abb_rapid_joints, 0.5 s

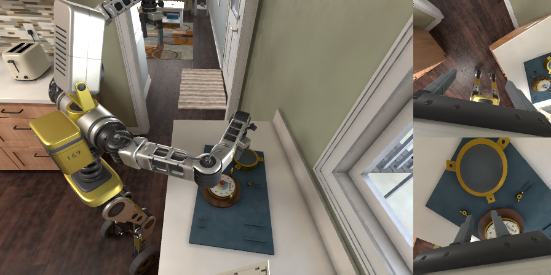R joints 98 70 -97 89 -87 91 20, 446 -423 120, -1 0 -100, -3 -100 0, 40. L joints 141 6 -132 35 -35 115 -158, 487 154 465, 0 0 -100, 0 -100 0, 110. Torso joints 459. Base. Camera -151 -737 846, 56 45 -69, 67 -74 6
T_ROB_R: MoveAbsJ [97.7,70.2,-97.1,88.7,-87.0,90.7,20.3], vmax, fine, tool0;
T_ROB_R: g_MoveTo 39.8;
T_ROB_L: MoveAbsJ [141.1,6.1,-131.6,35.1,-35.5,115.2,-157.8], vmax, fine, tool0;
T_ROB_L: g_MoveTo 110.0;
Set_torso [459.1];
Set_base [0.0,0.0,0.0];

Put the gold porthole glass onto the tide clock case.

T_ROB_R: MoveAbsJ [94.0,47.9,-96.8,60.7,-85.7,88.0,-45.9], vmax, fine, tool0;
